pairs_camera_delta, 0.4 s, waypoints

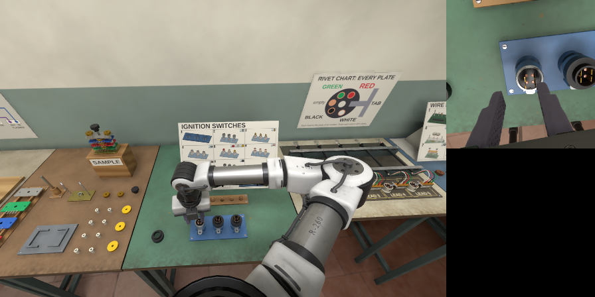R -96 242 625, 0 75 66, 99 -11 12, 37. Base. Camera 685, 0 -75 -66

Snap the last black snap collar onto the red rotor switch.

position x=-144 y=+19 z=-14 rotation rx=-0.1 ry=-10.9 rz=-9.2 | base forward=+0 left=+0 turn_left=+0.0
